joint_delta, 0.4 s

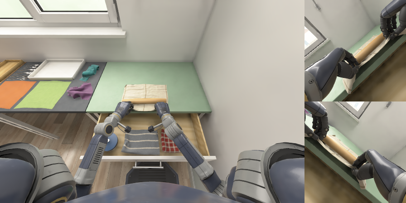R joints -54 -12 21 106 -30 -32 38, 465 -32 836, 50 15 -85, 82 22 53, 0, tips 15 42 123, 21 54 126, 4 53 125, -13 48 122, -28 50 109. L joints -40 -20 34 110 37 -27 -27, 465 143 837, 49 -19 -85, -80 29 -53, 0, tips 16 -44 121, 21 -58 125, 4 -56 124, -13 -54 122, -28 -56 110. Torso joints 575. Base. Head 0 54. Camera 105 0 1427, 58 0 -81, 0 -100 0

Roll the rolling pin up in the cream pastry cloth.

R495511514512537479460500t502513495i500490496m500497498r500500500l500500500 L503512507509491473506500t501493497i500508497m500501499r500500500l500500500 B500500500
